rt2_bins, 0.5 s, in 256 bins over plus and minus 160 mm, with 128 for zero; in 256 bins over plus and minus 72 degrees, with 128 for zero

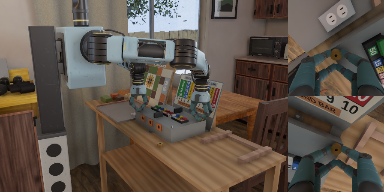R 548 -156 79, -1 -1 -100, 50 -86 0, 18, tips 19 -16 130, 19 18 130, -19 5 126, -19 -4 125. L 346 108 78, 1 0 -100, 90 -44 1, 17, tips 20 16 130, 19 -17 131, -19 -5 126, -19 5 126. Base. Camera -147 -1078 497, 39 88 -26, 91 -41 -2

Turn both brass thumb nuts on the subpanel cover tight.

0 128 128 128 128 128 128 248 128 128 128 128 128 128 128 128 128 128 128 128 128 129 128 128 128 128 253 128 129 130 128 128 129 128 127 130 128 129 130 128 128 128
